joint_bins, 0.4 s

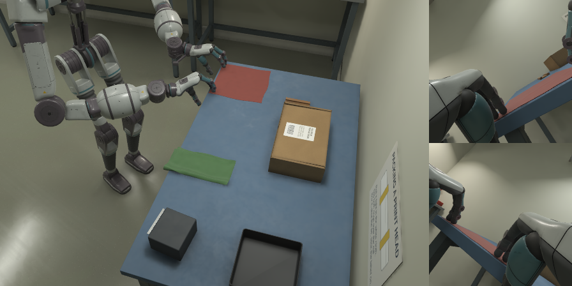R joints 30 23 -60 102 -37 -8 63, 548 212 857, 48 61 -64, 38 51 77, 77, tips 10 -27 145, 30 70 155, 6 71 155. L joints -16 45 -19 123 -66 -62 102, 474 398 858, 68 34 -65, -58 -29 -76, 76, tips 10 26 145, 30 -70 155, 6 -71 155. Torso joints 545. Base. Camera 1405 -814 1939, -43 53 -74, 78 62 0

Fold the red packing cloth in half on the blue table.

123 131 129 134 126 127 127 160 128 128 128 128 128 128 128 128 128 124 129 126 131 124 124 130 158 128 128 128 128 128 128 128 128 128 128 128 128 128
